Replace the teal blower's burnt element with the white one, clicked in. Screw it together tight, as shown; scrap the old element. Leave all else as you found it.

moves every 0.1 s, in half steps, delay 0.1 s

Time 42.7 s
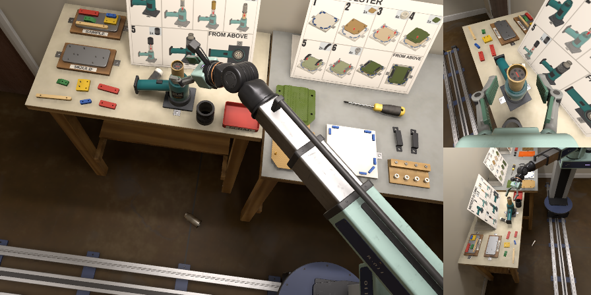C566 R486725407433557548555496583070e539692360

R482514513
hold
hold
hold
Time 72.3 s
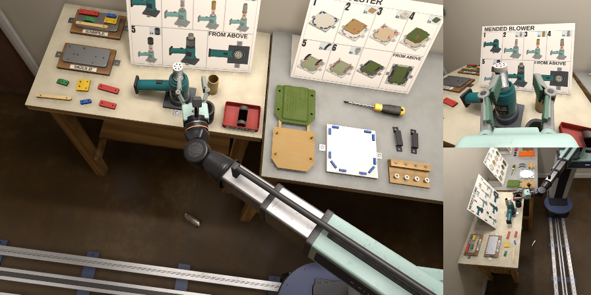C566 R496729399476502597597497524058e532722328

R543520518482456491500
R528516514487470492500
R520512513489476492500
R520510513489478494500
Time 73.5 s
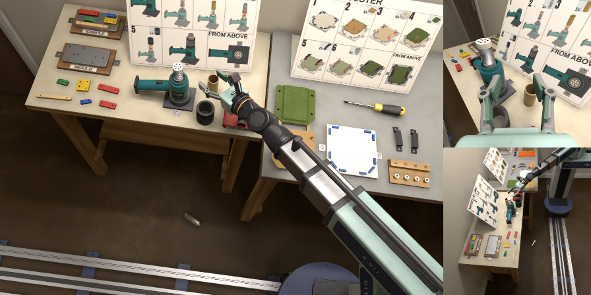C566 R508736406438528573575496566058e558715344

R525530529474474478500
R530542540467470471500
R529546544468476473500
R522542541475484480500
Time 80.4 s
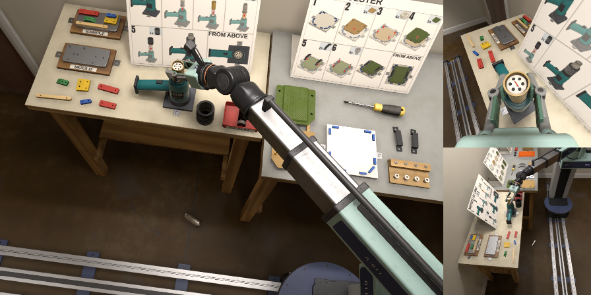C566 R481730410431554549558500581034e535698362

hold
hold
hold
hold
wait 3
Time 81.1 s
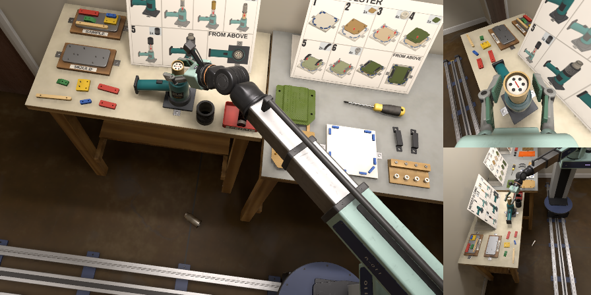C566 R481731410431554549558500581058e535699362

R507494495
R518486487
R538474468500498500500
R558460445500496500500
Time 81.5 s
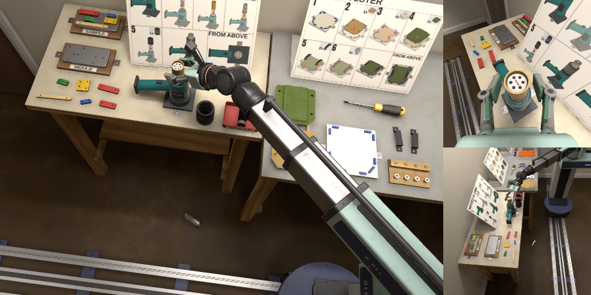C566 R482730409431554549558500581058e536698362

R568462415500492500500
R568474389500490500500
R558502372500488500500
R542526364500488500500
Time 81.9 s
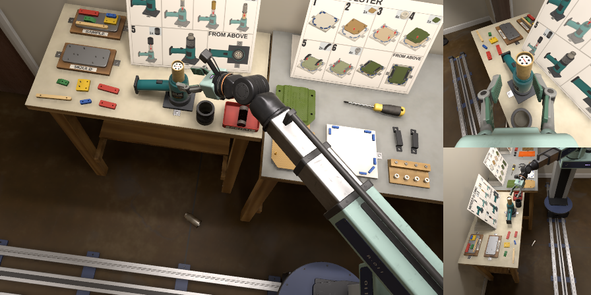C566 R493724396429554546555500584058e546693351

R528552366500488498500
R517570370500490498500
R508588379497490494500
R501602389494490489500
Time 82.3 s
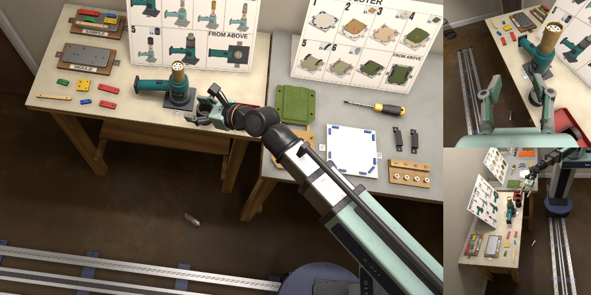C566 R497732375427554542550499587058e554698333

R497614399491490479500
R493624410489492469500
R490630421486492460500
R490638431483492454500
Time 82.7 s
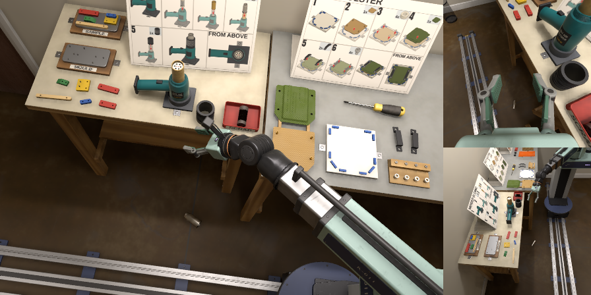C566 R497750358432564536545498589058e553708321

R489642441480492450500
R488646449480494450500
R490648457478496451500
R488648463478496451500
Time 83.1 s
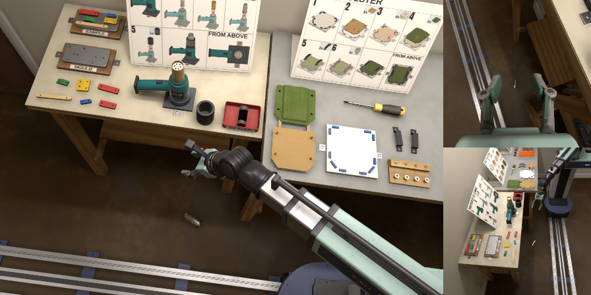C566 R495773349449582526541496591058e543718318

R490650471478496451500
R490650475476496451500
R493650483476498451500
R494652487474500451500
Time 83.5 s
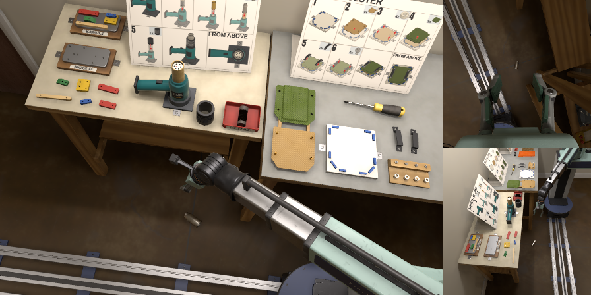C566 R493800344476596513538497593058e525737322

R495652491475500453500
R495652495473502454500
R500652498471502456500
R500650500469504456500
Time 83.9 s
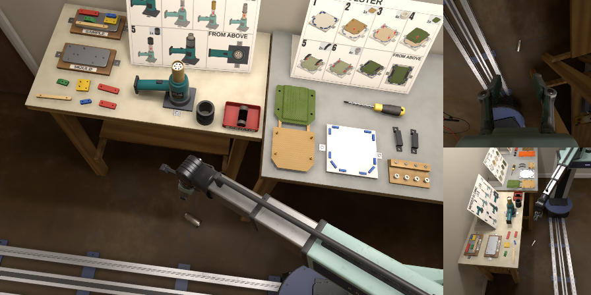C566 R492821343498600501538500593058e513752327

R503650504469504458500
R503650506467506458500
R505650509468506460500
R508648511468506464500
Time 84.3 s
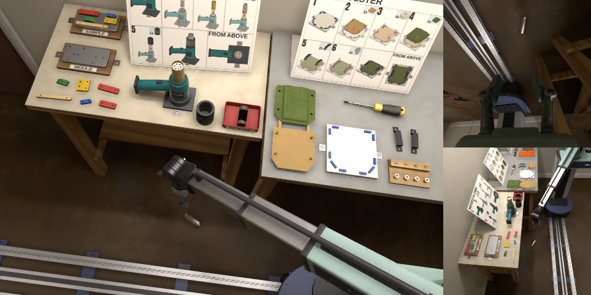C566 R493845343521596484541506591058e500775338

R508646513473508472500
R510638513479508479500
R510624513486508486500
R510600511491508491500
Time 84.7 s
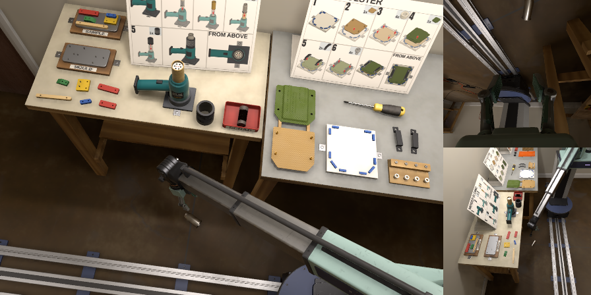C566 R494868345534589469546513588058e491801349

R505568507
R503538504
hold
R500504502
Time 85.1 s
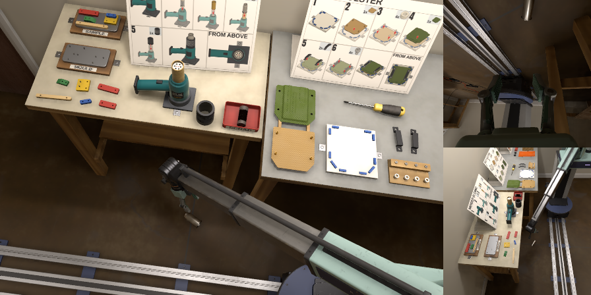C566 R495879346536587465549514586058e490815353

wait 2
R500502500
R500508500e500508500
R500518500e500518500
R500530500e500530500
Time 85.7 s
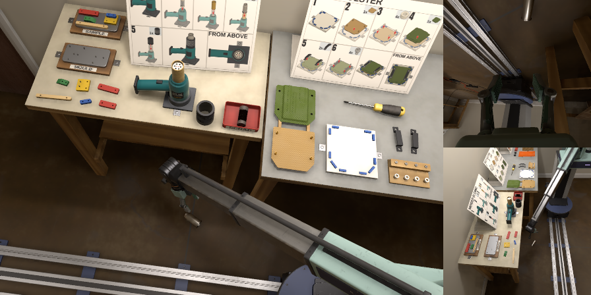C566 R495880347536587466549514586058e490816353

R500540500e500540500
R500552500e498552500
R500562500e498562502
R500572500e498572502
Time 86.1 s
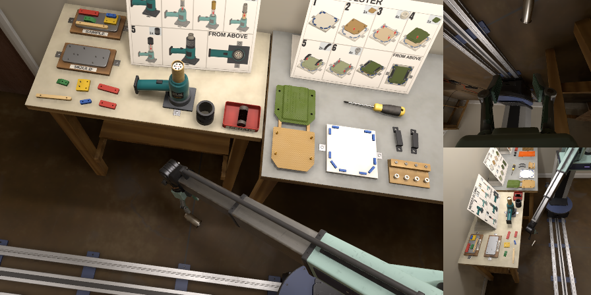C566 R495886347536587466549514586058e490822353

R500574500e498574502
R500572500e498572502
R500566500e498566500
R500566500e498566500
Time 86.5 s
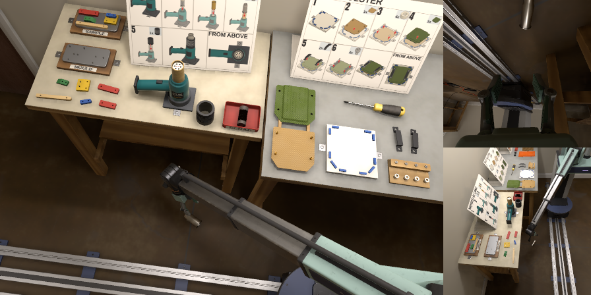C566 R495897347536587466549514586058e490833353

R500564500e498564500
R500564500e500564500
R500562500e500562500
R500562500e500562500
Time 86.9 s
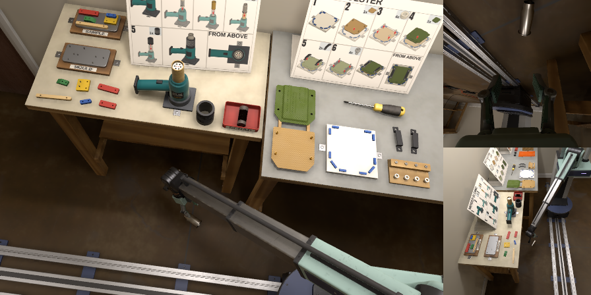C566 R495907347536587466549514586058e490843353

R500562500e500562500
R500562500e500562500
R500562500e500562500
R500560500e500560500
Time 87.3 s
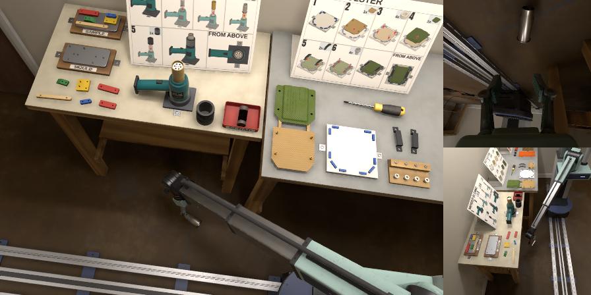C566 R495919347536587466549514586058e490856353

R500560500e500560500
R500560500e500560500
R500562500e500562500
R500560500e500562500
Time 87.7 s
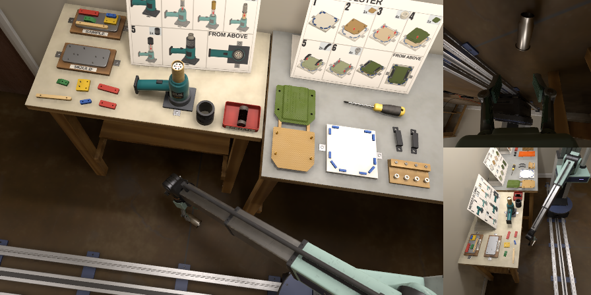C566 R495927347536587466549514586058e490863353

R500560500e500562500
R500562500e500562500
R500562500e500562500
R500558500e500558500
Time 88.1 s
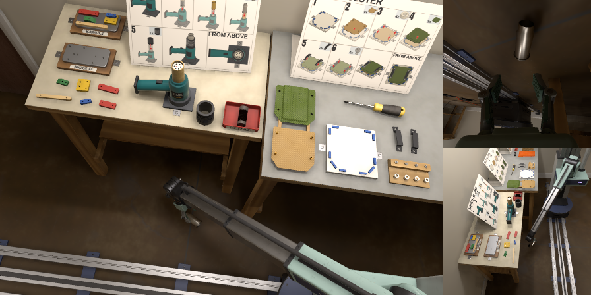C566 R495937347536587466549514586058e490873353

R500550500e500550500
R500538500e500540500
R500528500
hold
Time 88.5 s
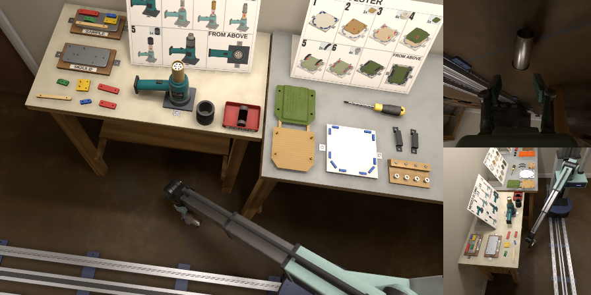C566 R495945347536587466549514586058e490881353

hold
hold
hold
R503516504
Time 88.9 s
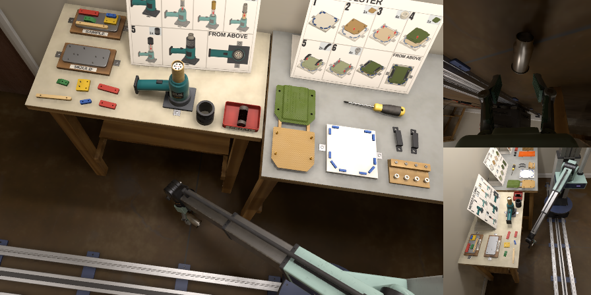C566 R495947347536587466549514586058e490883353

R507530505500502500500
R509546509
R511558508
R507562505500502500500
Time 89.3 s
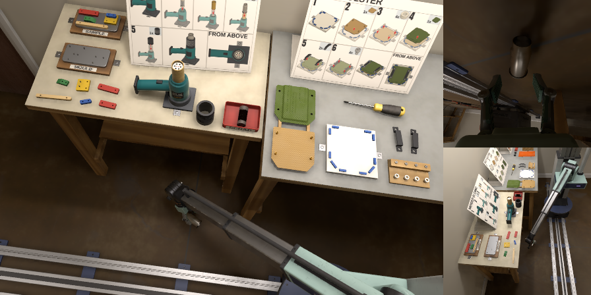C566 R496951347536587465549514586058e491886354

R502564500
R497554496
R497544496
R499530496
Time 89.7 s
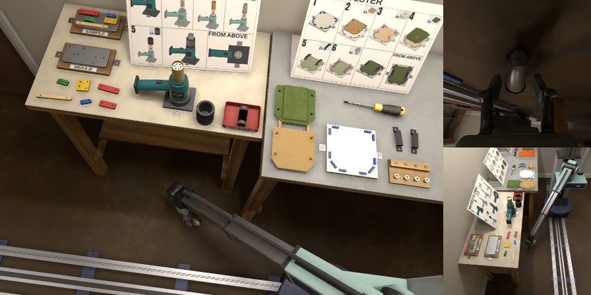C566 R496961348535587465550514585058e491895355

hold
R500508498
hold
hold
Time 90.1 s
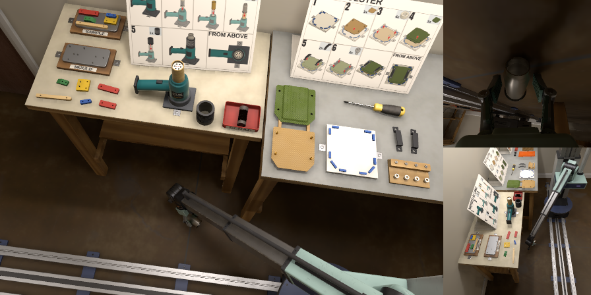C566 R496964347535587465550514585058e491899354

hold
R500500500500500500460
R500500502500500500460
R500500502500500500460
R500500502500500500460
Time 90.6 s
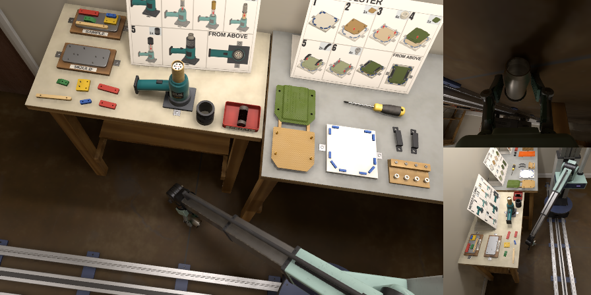C566 R496964347535587465550514585043e491899354

R500498500500500500490
R500484500500500500490
R500468500500500500490
R500444500
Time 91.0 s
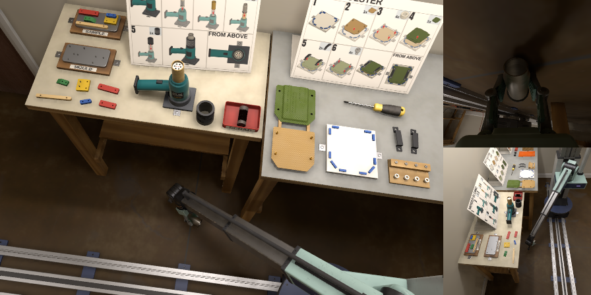C566 R496963347535587465550514585041e491899355

R500430500
R500428500
R500438500
R500460500
